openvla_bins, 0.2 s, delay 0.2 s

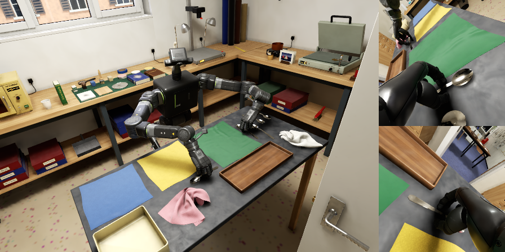R 75 234 1121, 8 84 54, 61 39 -69, 24, tips 15 27 124, 23 66 125, 6 66 125, -10 40 66, -22 40 59. L 354 21 1408, 8 84 54, 82 -36 44, 23, tips 15 -28 124, 23 -66 125, 6 -66 125, -10 -40 66, -21 -39 60. Base. Camera 823, -8 -84 -54

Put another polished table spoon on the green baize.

128 128 128 128 128 128 34 128 129 128 128 126 128 128 126 128 128 128 128 128 128 128 128 128 128 128 128 128 37 128 127 128 128 130 128 128 129 128 128 128 128 128 128 128 128 128 128
